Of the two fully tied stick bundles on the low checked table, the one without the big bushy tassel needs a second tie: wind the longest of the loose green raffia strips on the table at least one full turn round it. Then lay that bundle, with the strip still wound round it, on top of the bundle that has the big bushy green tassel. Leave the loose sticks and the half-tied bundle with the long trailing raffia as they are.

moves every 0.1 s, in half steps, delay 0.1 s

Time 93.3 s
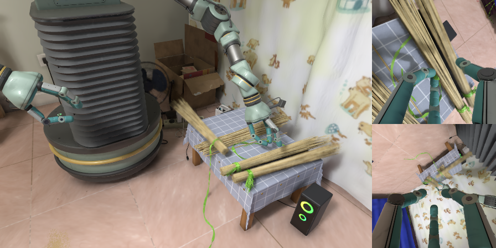C534 R424576383573564524537434565036t500474647i522513647m478513647e315541393 L572633418538585463532450419033t500558647i507499645m492496647e527541492

L497512497508500503500
L496524494513498504500
L494532492516498508500
L496538492515498507500
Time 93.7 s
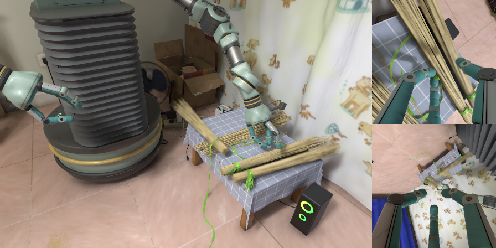C534 R424576383573564524537434565036t500474647i522513647m478513647e315541393 L572636418536587467534454418033t500558647i507499645m492496647e526542489

L496540492511500506500
L497534495
L498526499504500501500
Li496498499
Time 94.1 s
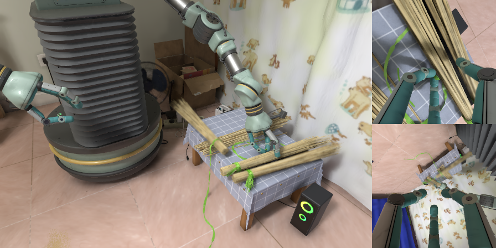C534 R424576383573564524537434565036t500474647i522513647m478513647e315541393 L572642417534590472535461415033t500558647i507499645m492496647e519546479

Li496499499
Li497499499
hold
L497496501
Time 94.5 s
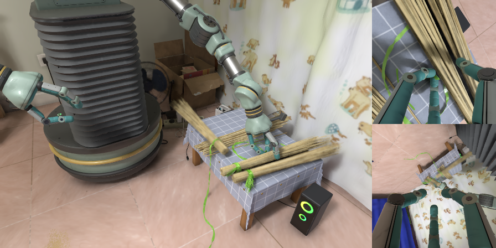C534 R424576383573564524537434565036t500474647i522513647m478513647e315541393 L572644417533590473535461415033t500558647i507499645m492496647e516548476

hold
hold
L497496501
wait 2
Lt500477500
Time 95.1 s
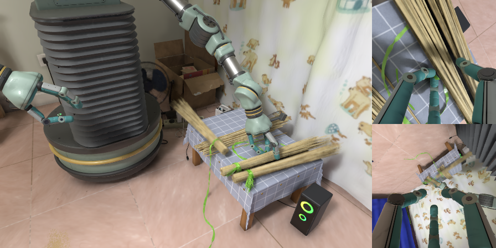C534 R424576383573564524537434565036t500474647i522513647m478513647e315541393 L572644417533590473535461415033t500558647i507499645m492496647e515548475

Lt500476500
Lt500479499
Lt500471495i494500498
Lt500468492i492503496m508506495
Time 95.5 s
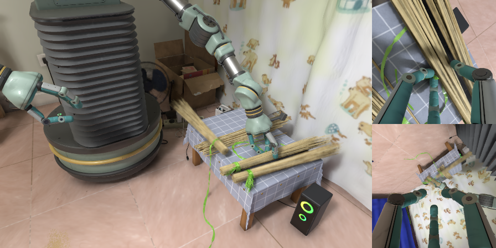C534 R424576383573564524537434565036t500474647i522513647m478513647e315541393 L572644416534590472535461415027t500546648i507496646m492494647e516548475

Lt500466489i489507494m512510491
Lt500467488i488513491m516515488
Lt500467487i488517490m515516488
Lt500467487i489521489
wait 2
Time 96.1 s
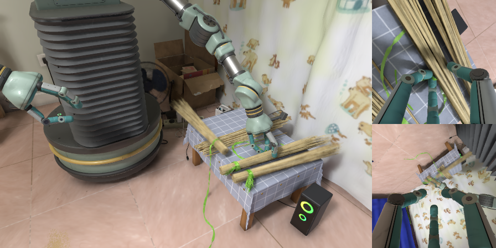C534 R424576383573564524537433565036t500474647i522513647m478513647e315541393 L572643416534590472535460415025t500539647i506491646m492491647e516548475

L495500509
L495494509
L492488510
L492480512
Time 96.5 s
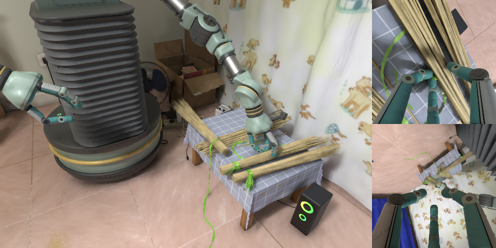C534 R424576383573564524537433565036t500474647i522513647m478513647e315541393 L572643416534590472535460415024t500538647i506492646m492491647e517547476

L489474515
L486468516
L480468523t500505502i497505497
L478472520500500500500t500520507
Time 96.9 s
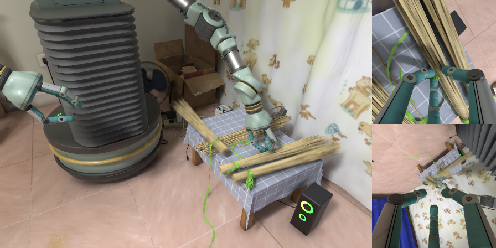C534 R424576383573564524537434565036t500474647i522513647m478513647e315541393 L571639418534590472535461415005t500519641i506503644m494498645e522544482

L484472518t500519507i497493501
L487476515t500506502i496494500
Lt500499500
Li496500498
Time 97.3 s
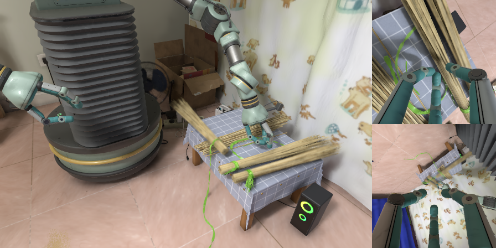C534 R424576383573564524537434565036t500474647i522513647m478513647e315541393 L569636420534590473535461415018t500535647i508498646m501507638e527540489

hold
hold
hold
hold
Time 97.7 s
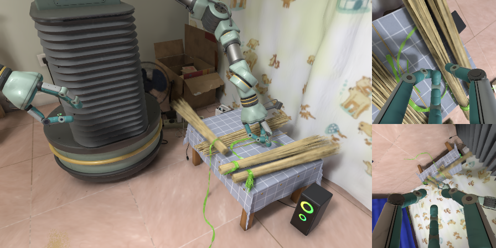C534 R424576383573564524537434565036t500474647i522513647m478513647e315541393 L568635421534590472535461415018t500534647i506496645m506508635e528539490

L494496498499492504500t500496500i501500502m489489511
L491496497496484507500t500494499i498502501m491490511
L482494492494472511500t500494500
L478492490491462514500t500494500i496504499
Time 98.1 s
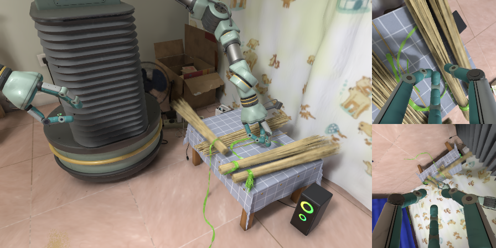C534 R424576383573564524537434565036t500474647i522513647m478513647e315541393 L568635421534590473538461416013t500531647i508494648m500503642e527539489

L475492487490456516500t500495500
L475492487490454518500t500494500
L473492487490454518500t500494500
L473492487489454520500t500495500
